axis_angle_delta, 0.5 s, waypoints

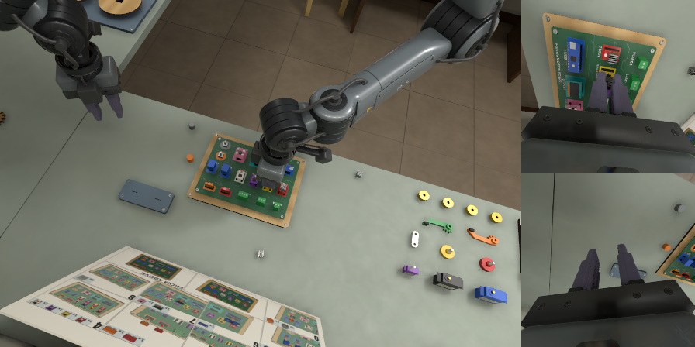R 274 -320 132, 0 0 -100, -50 86 0, 31. L 276 40 54, 0 0 -100, 100 0 0, 11. Base. Camera 595 62 703, -45 -6 -89, -29 95 8

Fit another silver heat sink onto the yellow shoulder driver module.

left position: 0.0 0.1 -1.1; rotation: 0.11 0.05 -0.99 0.1; gripper: 0.0
base: 0.0 0.0 0.0
